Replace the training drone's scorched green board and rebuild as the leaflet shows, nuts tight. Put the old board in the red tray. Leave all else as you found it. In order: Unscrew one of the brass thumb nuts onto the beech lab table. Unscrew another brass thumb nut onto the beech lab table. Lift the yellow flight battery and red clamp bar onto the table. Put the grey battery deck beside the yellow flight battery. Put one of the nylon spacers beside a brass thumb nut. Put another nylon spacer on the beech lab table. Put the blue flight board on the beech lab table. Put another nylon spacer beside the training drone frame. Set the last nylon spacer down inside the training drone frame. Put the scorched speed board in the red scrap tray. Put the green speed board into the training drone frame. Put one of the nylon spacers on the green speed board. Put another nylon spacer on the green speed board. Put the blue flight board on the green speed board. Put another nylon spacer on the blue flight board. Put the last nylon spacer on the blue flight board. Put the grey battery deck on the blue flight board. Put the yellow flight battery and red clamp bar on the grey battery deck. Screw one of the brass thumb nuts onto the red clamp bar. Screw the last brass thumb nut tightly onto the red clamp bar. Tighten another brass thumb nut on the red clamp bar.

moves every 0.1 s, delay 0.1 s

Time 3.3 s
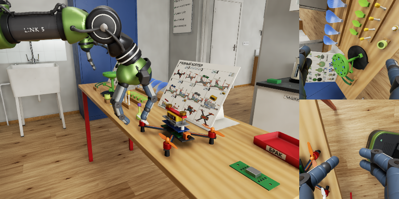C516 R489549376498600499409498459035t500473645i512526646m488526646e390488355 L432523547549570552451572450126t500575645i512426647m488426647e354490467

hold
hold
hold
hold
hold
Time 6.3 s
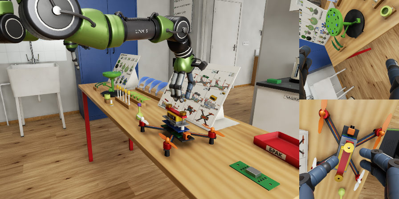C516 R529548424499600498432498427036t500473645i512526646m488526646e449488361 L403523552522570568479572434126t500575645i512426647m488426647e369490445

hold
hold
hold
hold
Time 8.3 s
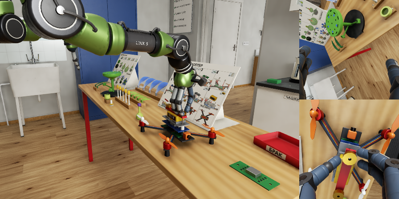C516 R530561424498600499429498430027t500477646i512522647m488522647e450488362 L404523552522570568478572434126t500575645i512426647m488426647e369490446

Rt500505500i500496500m500496500
R499500500i500495500m500495500
Rt500506500i500495500m500495500
Rt500502500i500498500m500498500
Rt500510496i500493497m500494497
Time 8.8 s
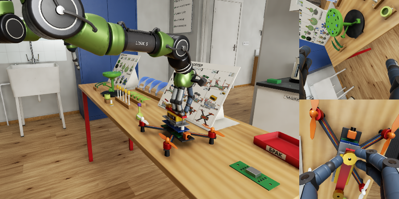C516 R530561424498600499429498430019t500481646i512518647m488517647e450488362 L404523552522570568478572434126t500575645i512426647m488426647e369490446

Rt500520490i500485494m500486494
R499502499t500526486i500480491m500481491
R499504499t500528484i500477490m500479491
R498506499500499500500t500529483i500475488m500477489
R498510498500497500500t500521488i500477489m500479490
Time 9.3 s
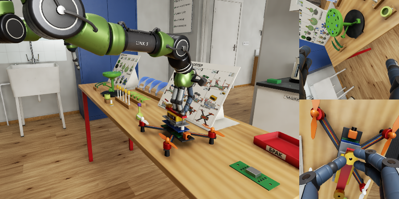C516 R530561424499600499429498430006t500491641i512515645m488514645e450488362 L404523552522570568478572434126t500575645i512426647m488426647e369490446

R498510499500491500500t500522487m500478490
R498510499499484500500t500523486i500476488m500477489
R498510498499477500500
R498510498499473501500
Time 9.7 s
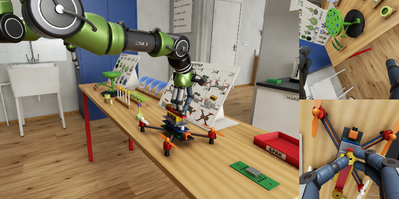C516 R530561424500600499433499425007t500491641i512515646m488514645e451488362 L403523552522570568479572434126t500575645i512426647m488426647e369490446

R498510498499470501500
R498510498499469501500
R498510498500469500500
R498510498500469500500
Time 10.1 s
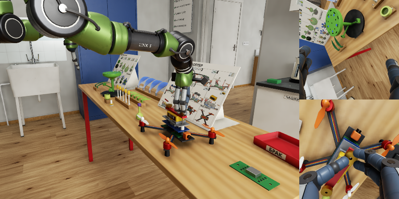C516 R530561424500600498456498410007t500491641i512515646m488514645e453487362 L403523552522570568479572434126t500575645i512426647m488426647e369490446

R498510498500469500500
R498510498499470501500
R498510498499470501500
R498510498499471501500
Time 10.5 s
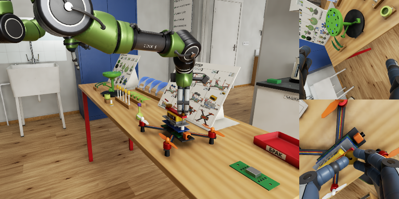C516 R530561424501600499486499401007t500491641i512515646m488514645e456486363 L403523552522570568479572434126t500575645i512426647m488426647e369490446

R499510498500478501500
hold
hold
hold
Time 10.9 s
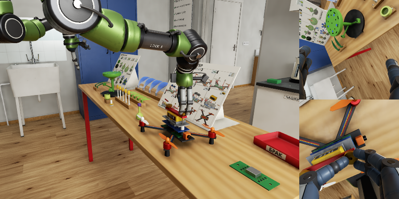C516 R530561424500600499511499401007t500491641i512515646m488514645e460485365 L403523552522570568479572434126t500575645i512426647m488426647e369490446

hold
hold
R499510498499486500500
R499510498499470500500
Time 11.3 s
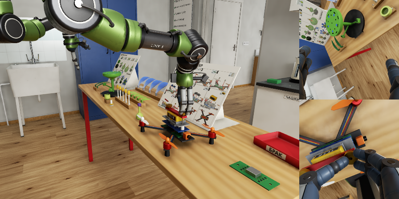C516 R530561424500600499513499401007t500491641i512515646m488514645e460485365 L403523552522570568479572434126t500575645i512426647m488426647e369490446

R499510498499449499500
R499510497499433499500
R499510497498422499500
R499510498498417498500
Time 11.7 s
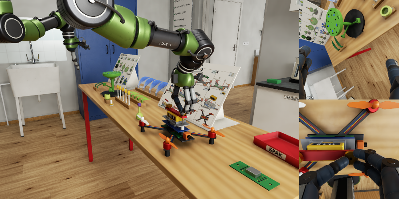C516 R529561424502600498558497419007t500491641i512515646m488514645e466482368 L403523552522570568479572434126t500575645i512426647m488426647e369490446

R499509498498415498500
R500509498499414498500
R500509498499414498500
R501509498500414499500
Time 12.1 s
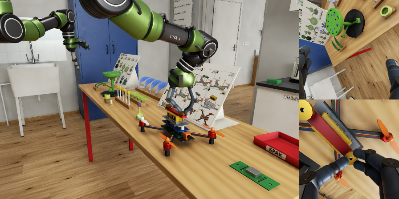C516 R529561424506600500599494492007t500491640i512515646m488514645e476476377 L403523552522570568479572434126t500575645i512426647m488426647e369490446

R501509498500414499500
R502509499499414500500
R502509500499413500500
R502508500498413501500
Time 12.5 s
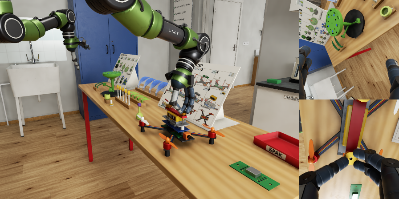C516 R530561423504600506561493579007t500490640i512515645m488514645e476473384 L403523552522570568479572434126t500575645i512426647m488426647e369490446

R501508501497413501500
R501508502497413500500
R500508502496413499500
R499508502497413498500
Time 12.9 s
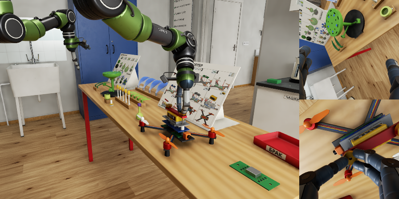C516 R530561423499600505489495599007t500490640i512515645m488514645e471476383 L404523552522570568478572434126t500575645i512426647m488426647e369490446

R499508501498413498500
R498509501499413499500
R498509501499413499500
R497508501500414499500
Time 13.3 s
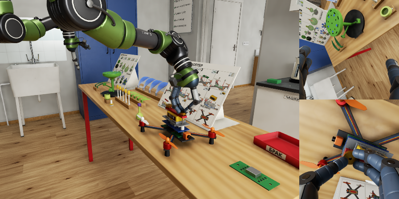C516 R531561423498600501416497554007t500490640i512514645m488513645e459483375 L403523552522570568478572434126t500575645i512426647m488426647e369490446

R497508500500420499500
R497508500500427499500
R497508500500439499500
R498508500501459499500
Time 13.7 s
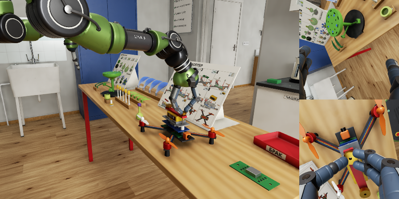C516 R531561424498600499403497475007t500490640i512515645m488514645e452487365 L404523552522570568478572434126t500575645i512426647m488426647e369490446

R498508499501477499500
hold
hold
hold
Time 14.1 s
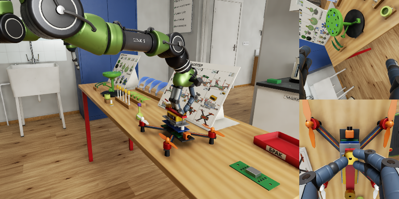C516 R530561424499600499414499450007t500490640i512515645m488514645e450488363 L403523552522570568479572434126t500575645i512426647m488426647e369490446

hold
hold
R498500499t500523488i500478490m500479490
R498493499499502501500t500513495i500486494m500487494
R498491499499511501500t500498503i500498500m500499500
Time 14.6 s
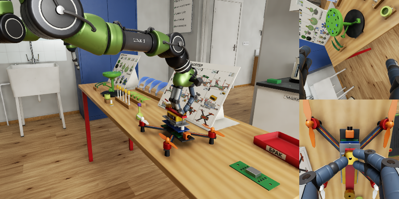C516 R530561424499600499414499450007t500490641i512514645m488513645e450488362 L404523552522570568478572434126t500575645i512426647m488426647e369490446

R498490498500523500500t500491504i500504501m500505501
R498491498500540500500t500490504i500505502m500506502
R498495498500555500500
R500498498500567500500t500497501
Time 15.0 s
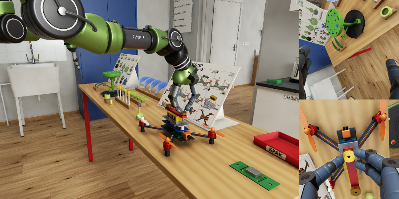C516 R530559424497600499404497472019t500482645i512517647m488517646e449488363 L404523552522570568478572434126t500575645i512426647m488426647e369490446

R501499499500575499500i500501500
R503499500499579498500
R502499500499580499500
R501498499499580500500
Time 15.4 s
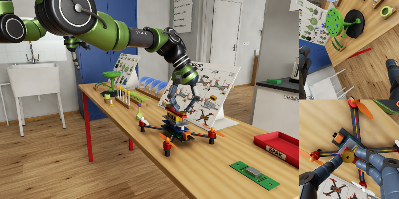C516 R530559424497600502411497546022t500480646i512519647m488519647e454486370 L404523552522570568478572434126t500575645i512426647m488426647e369490446

R500498498500580501500
R499498497501581501500
R499498497502581501500
R498498497502581501500
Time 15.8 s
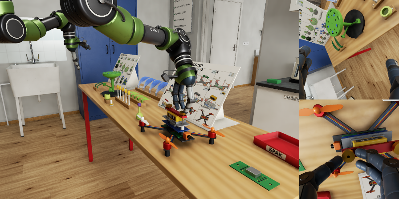C516 R530559424500600505474495596022t500480646i512519647m488519647e464480379 L404523552522570568478572434126t500575645i512426647m488426647e369490446

R498499498502581501500
R498499498501580501500
R498499499501580501500
R498498499501580502500
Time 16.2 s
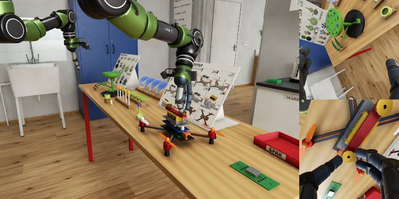C516 R530559424505600506554493584022t500480646i512519647m488519647e472475382 L404523552522570568478572434126t500575645i512426647m488426647e369490445

R498498499501581502500
R498498499500581503500
R498499500500581503500
R499499500501580504500
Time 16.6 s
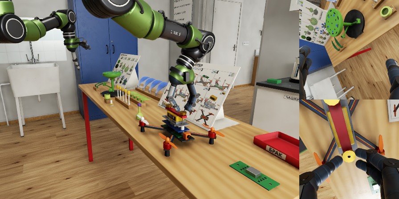C516 R530558424507600501598493517022t500480646i512519647m488519647e475475379 L404523552522570568478572434126t500575645i512426647m488426647e369490445

R499500500502580504500
R499499500503581503500
R499499500503581503500
R499499500503581502500
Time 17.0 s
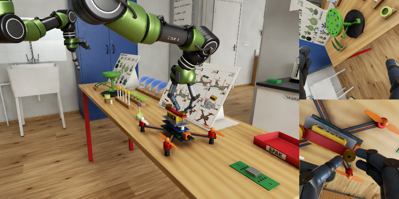C516 R530559424503600497572496430022t500480646i512519647m488519647e469481370 L404523552522570568478572434126t500575645i512426647m488426647e369490445

R500499500503581501500
R500499500502581499500
R500499500501580499500
R500498500501577498500
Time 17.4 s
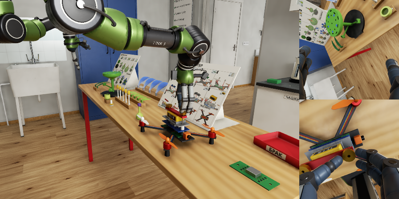C516 R530559424499600496507496400022t500480646i512519647m488519647e460485365 L404523552522570568478572434126t500575645i512426647m488426647e369490445

R501498500502573498500
R501498501502561497500
R501498501502541497500
hold
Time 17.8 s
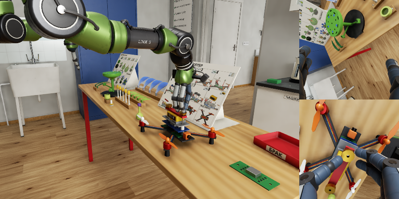C516 R530558424498600498434497425022t500480646i512519647m488519647e450488361 L404523552522570568478572434126t500575645i512426647m488426647e369490446

hold
hold
hold
hold
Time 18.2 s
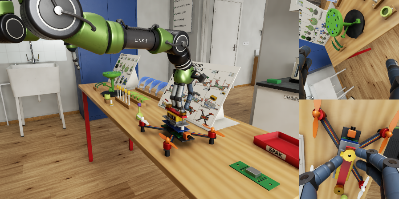C516 R530558424499600499429498430022t500480646i512519647m488519647e449488361 L404523552522570568478572434126t500575645i512426647m488426647e369490446

hold
Rt500505500i500494500m500495500
R500500499500500501500
Rt500505500i500494500m500494500
Rt500501500i500498500m500499500
Rt500505499i500496499m500496499
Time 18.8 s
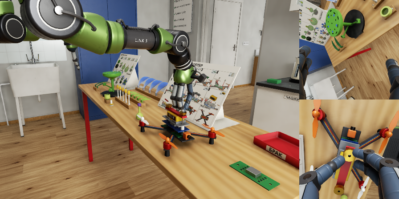C516 R530558424499600499429498430012t500485646i512514647m488514647e450488361 L404523552522570568478572434126t500575645i512426647m488426647e369490446

R499500499t500503500i500498500m500497500
R499503499t500504499i500497499m500497499
R499506499500499500500t500499500i500499500m500499500
R499507499500495500500t500500501
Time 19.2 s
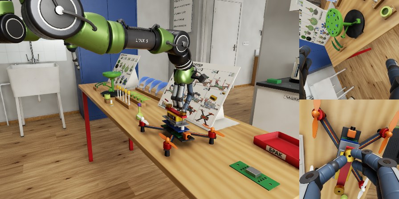C516 R530559424498600499429498430005t500488645i512511647m488511647e450488361 L404523552522570568478572434126t500575645i512426647m488426647e369490446

R499505499500489500500t500499501
R498505499500473500500
R498505498499456500500
R498505498499440500500t500498501
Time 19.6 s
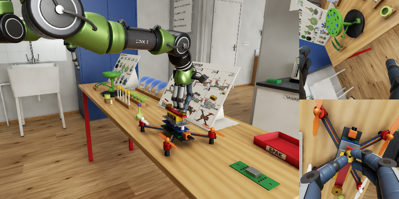C516 R530559424499600499436498423004t500490645i512511647m488511646e451488362 L403523552522570568478572434126t500575645i512426647m488426647e369490446

R498505498500428501500
R497505499500422501500
R497505498501418501500t500497502
R496505498500417501500
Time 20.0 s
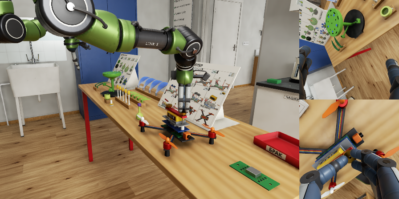C516 R530559424501600496496496400004t500489645i512510647m488511646e457486364 L404523552522570568478572434126t500575645i512426647m488426647e369490446

R496505498499417501500
R496505498498417500500
R496505497498417500500t500497502
R496505496498417499500
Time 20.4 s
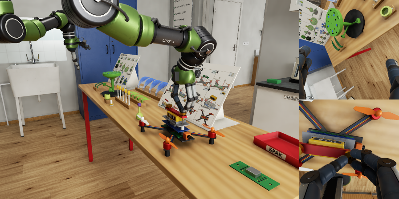C516 R530559425505600498572495431004t500489645i512510647m488511646e469481370 L403523552522570568478572434126t500575645i512426647m488426647e369490446

R497505495498417499500t500496502
R498505495498417499500
R499506494499417499500t500496502
R499506495499417500500
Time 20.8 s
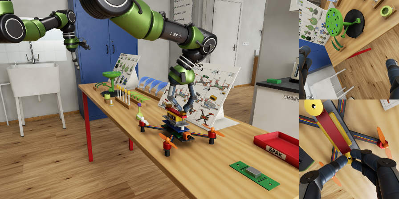C516 R530559424508600502599492509005t500488645i512510647m488511646e476475378 L403523552522570568479572434126t500575645i512426647m488426647e369490446

R500506495498417500500t500497502
R500506496497417500500
R501506496497417500500
R501506497496417500500
